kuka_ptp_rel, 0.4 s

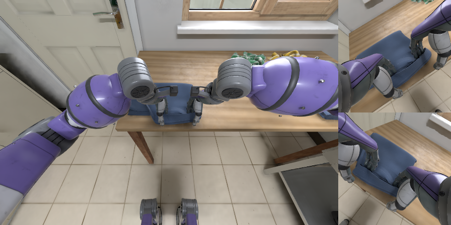R joints 108 51 -86 128 62 -75 76, 430 -92 838, -30 13 -95, 95 11 -28, 54, tips 15 12 124, 21 82 125, 4 81 125, -13 82 122. L joints 80 28 -54 124 46 -103 68, 429 22 840, -30 -13 -94, -95 11 29, 54, tips 15 -12 124, 21 -82 125, 4 -81 125, -13 -82 121. Torso joints 344. Base. Head 0 54. Camera 182 0 1213, 58 0 -81, 0 -100 0

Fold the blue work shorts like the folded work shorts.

R: PTP_REL {A1 0.14, A2 0.91, A3 0.13, A4 1.59, A5 3.12, A6 -0.64, A7 -0.89}
R: SET_ring({ring_x 0.0, ring_y -0.5, ring_z -1.0})
L: PTP_REL {A1 1.87, A2 1.44, A3 -2.32, A4 1.59, A5 4.42, A6 0.49, A7 2.64}
